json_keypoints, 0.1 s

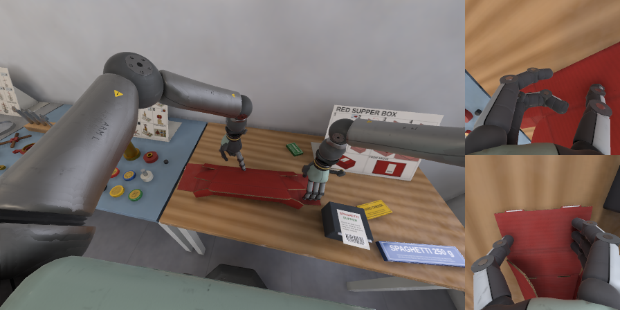R 534 -270 19, -1 -1 -100, -100 -3 1, 99, tips 0 -60 145, 23 55 147, 0 57 147, -23 58 147. L 617 94 63, 11 13 -99, -57 -81 -17, 50, tips 0 90 137, 23 6 137, 0 22 97, -23 0 140. Base. Camera 127 12 628, 66 9 -74, 14 -99 0
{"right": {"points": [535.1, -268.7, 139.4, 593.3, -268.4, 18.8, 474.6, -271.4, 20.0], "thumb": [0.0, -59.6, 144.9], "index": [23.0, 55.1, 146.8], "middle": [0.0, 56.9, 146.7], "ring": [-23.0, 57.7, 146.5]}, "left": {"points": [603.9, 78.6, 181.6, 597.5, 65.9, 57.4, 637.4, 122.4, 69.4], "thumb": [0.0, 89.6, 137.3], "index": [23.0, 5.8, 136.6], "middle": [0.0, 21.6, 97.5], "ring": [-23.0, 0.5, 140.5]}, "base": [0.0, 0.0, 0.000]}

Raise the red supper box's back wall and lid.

{"right": {"points": [531.5, -268.1, 119.1, 580.6, -267.5, -2.2, 476.5, -270.2, 0.4], "thumb": [0.0, -50.5, 146.8], "index": [23.0, 58.3, 147.5], "middle": [0.0, 58.1, 147.3], "ring": [-23.0, 50.9, 147.6]}, "left": {"points": [589.5, 71.7, 144.9, 580.6, 59.8, 18.8, 628.8, 125.0, 36.5], "thumb": [0.0, 103.6, 125.3], "index": [23.0, 5.8, 137.1], "middle": [0.0, 21.5, 97.4], "ring": [-23.0, 1.3, 139.8]}}
